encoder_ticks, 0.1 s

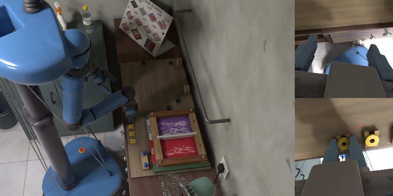R joints 5 -21 121 0 -100 24, 305 -238 34, 0 0 -100, -50 -87 0, 23. L joints -45 -22 128 0 -71 0, 320 -24 107, 40 -40 -82, -71 -70 -1, 94. Torso joints 827. Base. Camera -273 -1168 1547, 38 51 -77, 80 -60 0
2109,1813,3420,2046,911,2326,23,1536,1795,3502,2046,1240,2044,94,827,0,0,2048

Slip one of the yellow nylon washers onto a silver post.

2114,1815,3432,2046,898,2322,18,1536,1795,3502,2046,1240,2044,94,827,0,0,2048
